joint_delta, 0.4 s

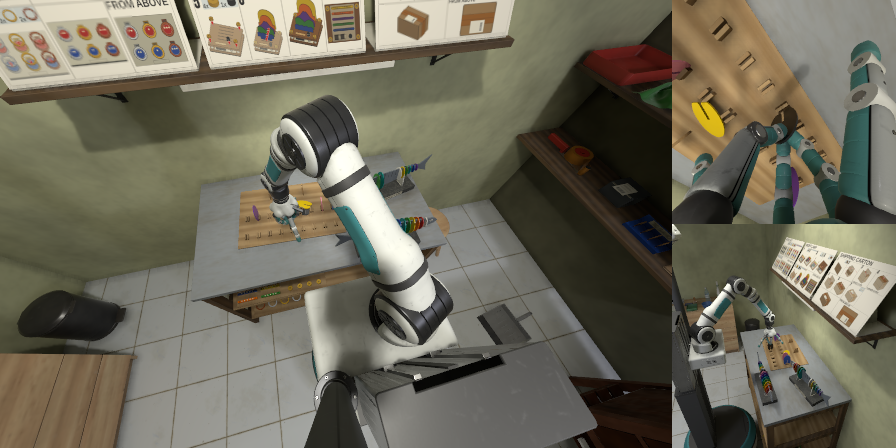R joints -27 43 102 0 35 -60, 536 244 99, 0 0 -100, 6 100 0, 2, tips 0 -7 146, 103 -34 137, 6 7 148, -6 8 147, -101 -33 139. Torso joints 766. Base. Head -14 59. Camera 9 172 896, 50 -13 -86, -24 -97 0

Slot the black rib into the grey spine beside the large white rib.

R501481502500517500498t500506497i490503507m494493495r504495496l507502504 B500500500
